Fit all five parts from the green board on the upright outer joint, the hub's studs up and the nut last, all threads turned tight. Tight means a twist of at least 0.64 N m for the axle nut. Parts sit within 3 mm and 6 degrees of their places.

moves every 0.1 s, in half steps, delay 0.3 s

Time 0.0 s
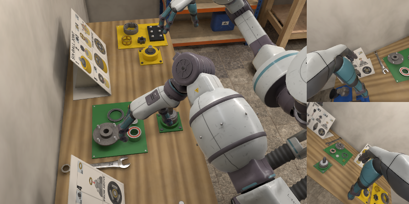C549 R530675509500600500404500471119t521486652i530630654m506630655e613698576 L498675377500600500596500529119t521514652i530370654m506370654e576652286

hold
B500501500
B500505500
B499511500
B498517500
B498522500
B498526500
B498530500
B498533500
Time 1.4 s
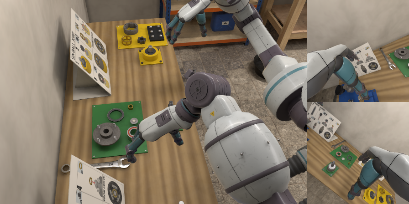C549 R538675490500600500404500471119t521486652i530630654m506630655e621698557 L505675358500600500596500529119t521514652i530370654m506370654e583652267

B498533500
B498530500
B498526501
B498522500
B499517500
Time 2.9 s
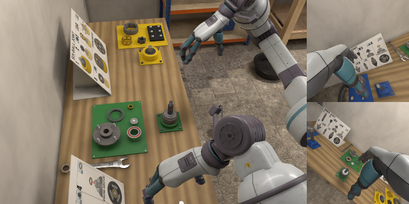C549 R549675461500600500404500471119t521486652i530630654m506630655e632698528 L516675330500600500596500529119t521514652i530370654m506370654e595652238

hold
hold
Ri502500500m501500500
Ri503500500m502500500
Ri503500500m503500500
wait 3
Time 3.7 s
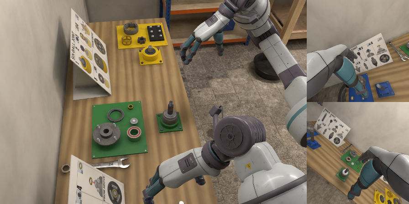C549 R549675461500600500404500471119t521486652i532629654m507630655e632698528 L516675329500600500596500529119t521514652i530370654m506370654e595652238

hold
R484506501t500501500i500496501m500499500
R464516501500502500500t500504501i500493501m500495500
R437530499500504500500t500508501i500490501m500492500
R414540500500508500500t500510501i501490500m500490500
R403546502500510502500t500511501i501490500m500489500
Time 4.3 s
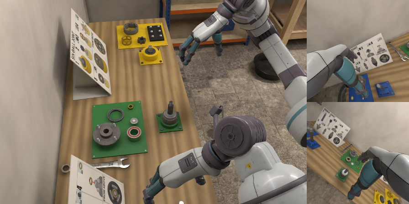C549 R547676461500600500404500471119t521487652i533627654m509630655e631698528 L517675329500600500596500529119t521514652i530370654m506370654e595652238

R399548502500510502500t500510500i500490500m500489500
R399550502498510502500t500511500i500489500m500489500
R400552500499510504500t500511500i500489500m500489500
R403554502501512504500t500511500i500496500m500489500
R403556502501512504500t500503500i500497500m500495500
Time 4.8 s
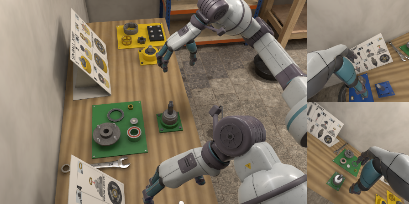C549 R523687461501600500402501479090t522502653i534610655m509614654e623696527 L516675329500600500596500529119t521514652i530370654m506370654e595652238

R403558502501512504500t500503500i500498500m500496500
R403560502500512502500t500499500i500500499m500499500
R405562501500512502500t500507500i500497500m500496500
R407564501501512504500t499500500i500499500m500499500
R411566500501512504500t500502500i500498500m500498500
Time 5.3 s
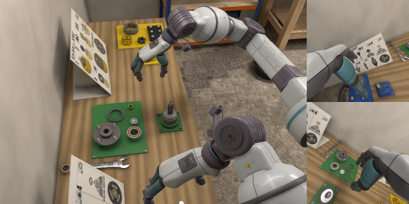C549 R497702462500600500401500489070t522512653i534602655m509602655e611695523 L516675329500600500596500529119t521514652i530370654m506370654e595652238

R415570502501512504500i500501500m500501500
R417576501501510504500i500501500
R423580500499510504500
R437582501499510504500
R452578503501508504500
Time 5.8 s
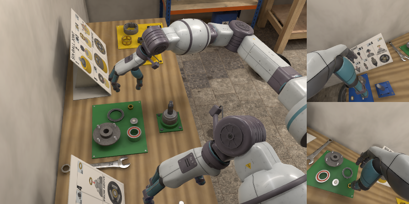C549 R475718462500600500400500499066t521515653i534600655m509600655e597694518 L516675329500600500596500529119t521514652i530370654m506370654e595652238

R469564500500506502500
R484550499e491496498
R492534499
R498522500
R500514500
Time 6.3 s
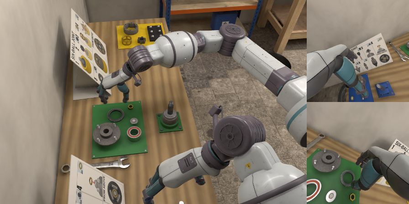C549 R459739462499600500400499506066t521515653i534601655m509601655e589696513 L516675329500600500596500529119t521514652i530370654m506370654e595652238

R500508502
hold
hold
hold
R500512498
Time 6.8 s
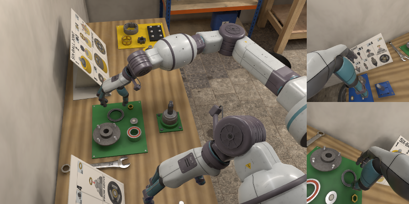C549 R458744462498600500400498506066t521515653i534601655m509601655e588695513 L516675329500600500596500529119t521514652i530370654m506370654e595652238

R500528498
R500546498
R502556500
R502554500500500502500
R500540500e498498500
R500528500
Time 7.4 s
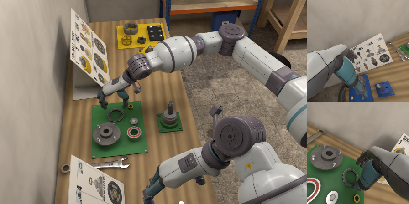C549 R458750462498600500400498506066t521515653i534601655m509601655e588696513 L516675329500600500596500529119t521514652i530370654m506370654e595652238

R500516500
hold
R500502500
hold
hold
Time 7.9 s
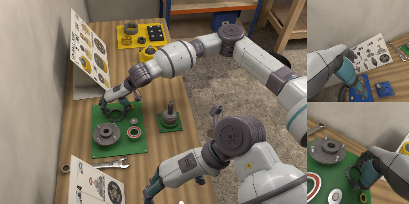C549 R458760462497600500400497506066t521515653i534601655m509601655e589696513 L516675329500600500596500529119t521514652i530370654m506370654e595652238

R500502500
R500504500
hold
hold
R500504500
Rm501500500
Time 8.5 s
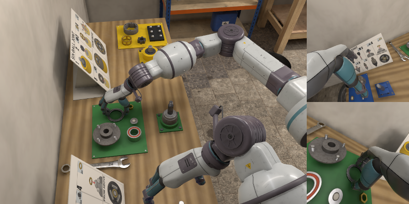C549 R458761462497600500400497506066t521515653i534601655m509601654e589696513 L516675329500600500596500529119t521514652i530370654m506370654e595652238

R500504500
hold
R500504500
Rm500501500
hold
R500502500
R500500500t500501500i500498500m500499501
Rt500505500i500495500m500496501
Rm500495500
R500500500i500495500m500495500
Rt500504500i500495500m500495500
Rt500504500i500495500m500495500
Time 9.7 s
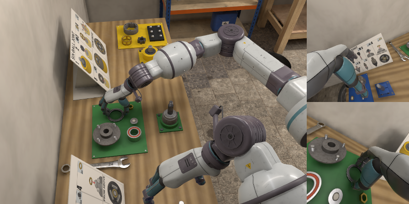C549 R458761462497600500400497506062t522517654i534598655m509600655e589696513 L516675329500600500596500529119t521514652i530370654m506370654e595652238

Rt500504500i500495500m500495500
Rt500504500i500495500m500495500
Rt500504500i500495500m500495500
Rt500505500i500495500m500499500
Rt500505500i500495500m500501500
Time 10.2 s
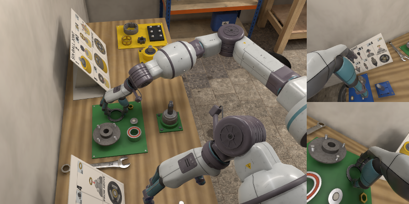C549 R458761462497600500400497506049t522523654i534591655m509592654e589696513 L516675329500600500596500529119t521514652i530370654m506370654e595652238

Rt499500500i500495500
Ri500495500
Ri500495500
Ri500495500
Ri500495500
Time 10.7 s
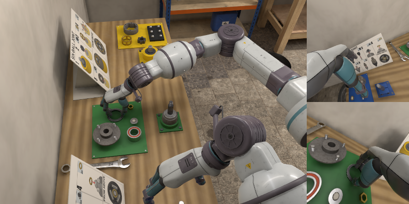C549 R458761462497600500400497506040t522526654i534583655m509590654e589696513 L516675329500600500596500529119t521514652i530370654m506370654e595652238

Ri500495500
Ri500494500
Ri500494500
Ri500494500
Ri500494500
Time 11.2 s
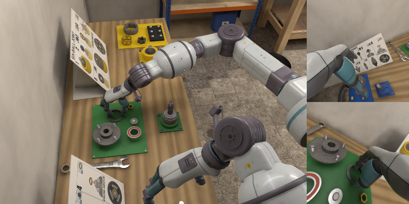C549 R458761462497600500400497506037t521525654i534576655m509590654e589696513 L516675329500600500596500529119t521514652i530370654m506370654e595652238

Ri500494500
Rt501509499i499497499m500497500
Rt502522496i498492497m499491498
Rt503533491i497488494m499485496
Rt503531490i497488494m499486495
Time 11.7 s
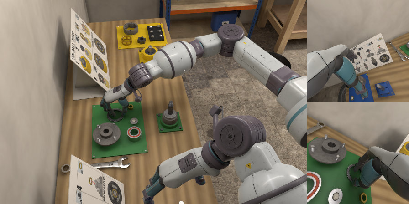C549 R458761462497600500400497506033t521525654i534567655m509590654e589696513 L516675329500600500596500529119t521514652i530370654m506370654e595652238

Rt502521492i498489495m500488496
Rt499487505i502505503m501507504
Rt500489505i502503503m501506505
Rt500493504i501503502m501503504
Rt500503501m500497501
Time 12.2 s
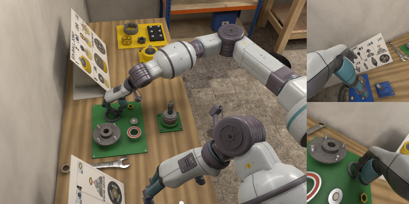C549 R458761462497600500400497506000t522550649i533561652m508573649e589696513 L516675329500600500596500529119t521514652i530370654m506370654e595652238

R500500500t500506500m500495500
Rt500501500m500495500
Rt500499500m500495500
Rm500495500
Rt500501500i500509501m500499500
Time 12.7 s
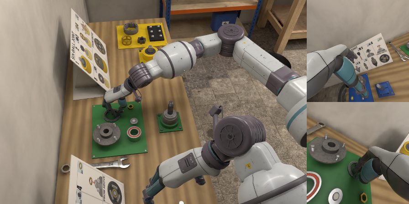C549 R458761462497600500400497506005t521544653i534564655m509576654e589696513 L516675329500600500596500529119t521514652i530370654m506370654e595652238

R500494500t500497500i500515502m500504500
R500486500t500494500i500513500m500508500
R500480500t500490500i500513500m500510500
R498478500t500489500i500510499m500511500
R494478501t500489500i500511499m500511500
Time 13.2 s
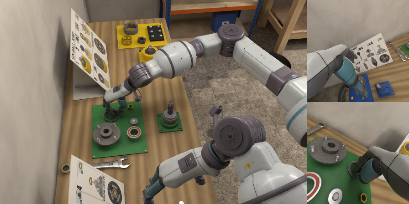C549 R458760462497600500400497506012t521542653i534574656m509574654e589696513 L516675329500600500596500529119t521514652i530370654m506370654e595652238

R490478500t500489500i500510499m500511500
R486478499t500488500i500511500m500511500
R483480497t500488500i500511500m500511500
R486484499t500490500i500509500m500509500
R490488500
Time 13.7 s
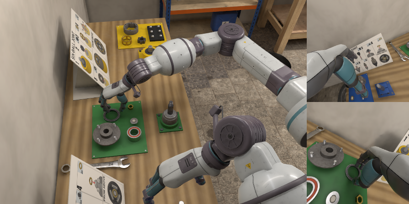C549 R457754462497600500400497506044t521526653i534590654m509591654e588695513 L516675329500600500596500529119t521514652i530370654m506370654e595652238

R494494501
hold
R498498500
hold
hold
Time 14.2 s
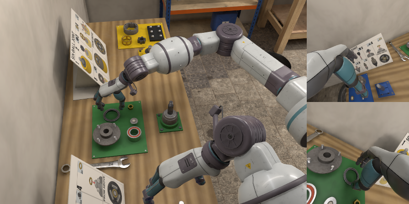C549 R454751462497600500400497506066t521515653i534601655m509601655e585694511 L516675329500600500596500529119t521514652i530370654m506370654e595652238

hold
R500514500
R500528498500500498500
R498536498
R498538500
R500530500
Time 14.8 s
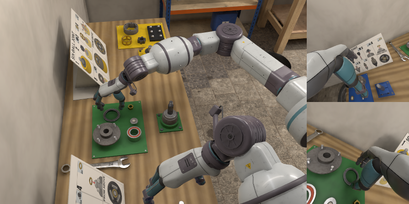C549 R454750462497600500400497506066t521515653i534601655m509601655e585694511 L516675329500600500596500529119t521514652i530370654m506370654e595652238

R502518500
R502508500
R500504500
hold
hold
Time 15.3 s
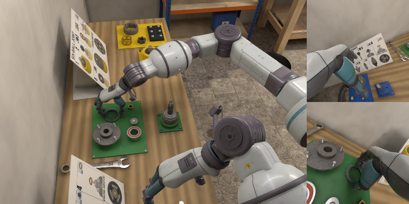C549 R454759462498600500400498506066t521515653i534601655m509601655e584695510 L516675329500600500596500529119t521514652i530370654m506370654e595652238

R500502500
R500504500
R500504500
hold
hold
R500502500
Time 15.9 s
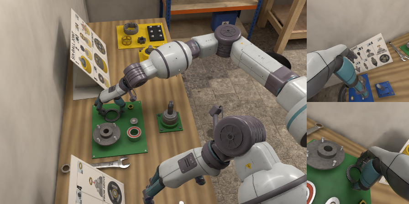C549 R454760462498600500400498506066t521515653i534601655m509601655e584695510 L516675329500600500596500529119t521514652i530370654m506370654e595652238

R500504500
hold
hold
R500504500
R500506500
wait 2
R500504500
R500502500t500504500i500498500m500499501
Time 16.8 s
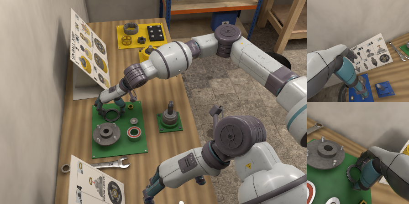C549 R454761462498600500400498506066t521515653i534601655m509601654e584695510 L517675329500600500596500529119t521514652i530370654m506370654e595652238

Rt500507500i500495500m500495500
hold
Rt500505500i500495500m500495500
Rt500504500i500495500m500495500
Ri500495500
Rt500503500i500495500m500495500
Rt500504500i500495500m500495500
